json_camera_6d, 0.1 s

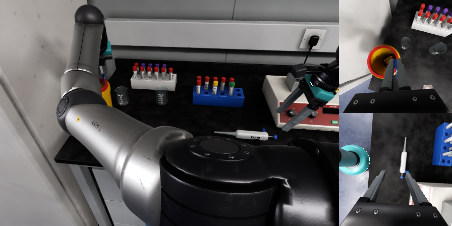R 334 15 613, -28 63 72, 12 -72 68, 59. L -230 -131 726, -14 44 89, 96 -15 23, 8. Camera 1347, -2 -78 -63
{"right": {"position": [0.334, 0.015, 0.613], "rotation": [-0.951, -0.281, -0.127, 0.122, -0.720, 0.683], "gripper": 0.059}, "left": {"position": [-0.230, -0.131, 0.726], "rotation": [-0.230, -0.886, 0.403, 0.963, -0.147, 0.226], "gripper": 0.008}}

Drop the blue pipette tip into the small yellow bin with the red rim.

{"right": {"position": [0.334, 0.015, 0.613], "rotation": [-0.951, -0.281, -0.127, 0.122, -0.720, 0.683], "gripper": 0.059}, "left": {"position": [-0.259, -0.135, 0.733], "rotation": [-0.363, -0.856, 0.368, 0.913, -0.247, 0.324], "gripper": 0.000}}
